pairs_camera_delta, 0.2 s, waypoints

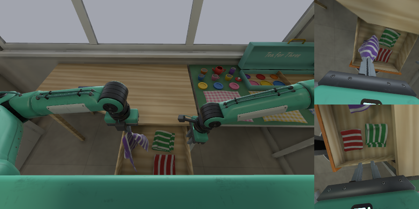R 156 167 611, -20 62 76, 0 -77 63, 25. L -125 105 530, 0 61 79, 100 0 0, 2. Base. Head 0 52. Camera 1395, 0 -61 -79

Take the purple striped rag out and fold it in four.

R: position x=+0 y=+0 z=+0 | L: position x=+1 y=-25 z=-15 rotation rx=-0.1 ry=+0.0 rz=+0.0
